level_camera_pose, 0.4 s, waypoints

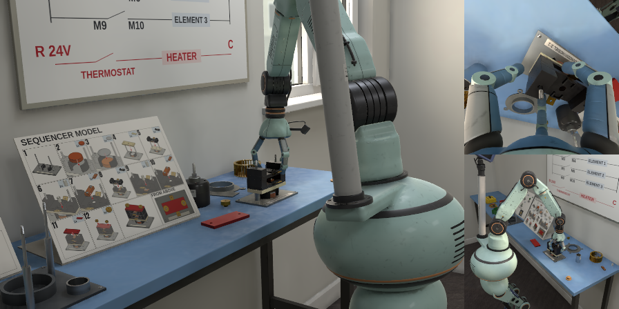R 114 360 1637, -4 100 -4, -59 -6 -80, 71, tips 0 -41 146, 39 23 147, -38 23 146. Base. Camera 445, -1 19 98, 100 4 0
R528590659496600496441494420071t500500500i500500500m500500500 B500500500

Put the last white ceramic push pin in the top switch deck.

R528585659496600496441494420067t500499500i497498500m502499500
